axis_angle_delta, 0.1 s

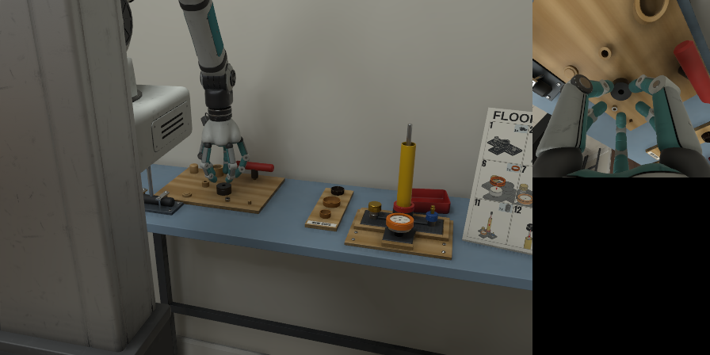R 643 29 825, 0 0 -100, -17 -99 0, 48, tips 0 -32 147, 31 -10 146, 19 26 147, -19 26 146, -31 -10 147. Base. Camera -592 -443 1356, 89 26 -38, 27 -96 -2

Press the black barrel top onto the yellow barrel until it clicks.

position: 0.0 0.0 -0.2; gripper: 4.9; thumb: 0.0 0.0 0.0; index: 0.0 0.0 0.0; middle: 0.0 0.0 0.0; ring: 0.0 0.0 0.0; little: -0.1 -0.1 0.0
